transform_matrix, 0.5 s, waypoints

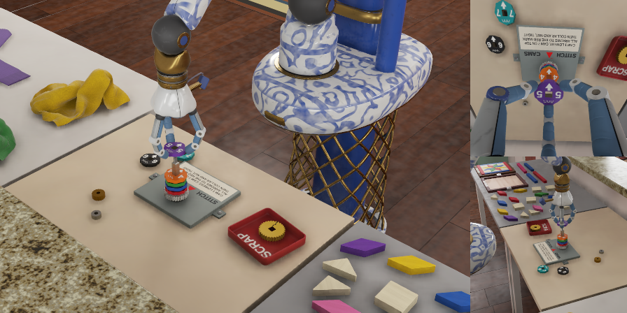R 523 8 145, 1 0 -100, 46 89 1, 42, tips 0 -28 146, 25 14 146, -26 15 146. Base. Camera 1387 925 980, -62 -54 -56, -66 75 2
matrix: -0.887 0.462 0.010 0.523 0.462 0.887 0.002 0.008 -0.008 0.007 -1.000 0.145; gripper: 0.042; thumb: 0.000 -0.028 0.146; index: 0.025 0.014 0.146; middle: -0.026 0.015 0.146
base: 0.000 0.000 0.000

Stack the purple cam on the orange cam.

matrix: -0.882 0.471 0.010 0.522 0.471 0.882 0.005 0.008 -0.006 0.009 -1.000 0.122; gripper: 0.027; thumb: 0.000 -0.013 0.140; index: 0.006 0.004 0.138; middle: -0.005 0.003 0.137
